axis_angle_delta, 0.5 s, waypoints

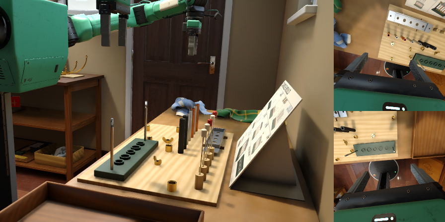R 465 -191 379, 0 0 -100, 0 -100 0, 110. L 619 297 348, 0 0 -100, 0 -100 0, 110. Base. Camera 749 -965 387, -17 96 -22, 98 19 4

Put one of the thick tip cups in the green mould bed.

right position: -0.2 -0.1 0.1; rotation: 0.41 -0.89 0.21 0.1
left position: -0.2 0.0 0.2; rotation: 0.34 -0.94 0.01 0.1
base: 6.2 2.7 -5.5
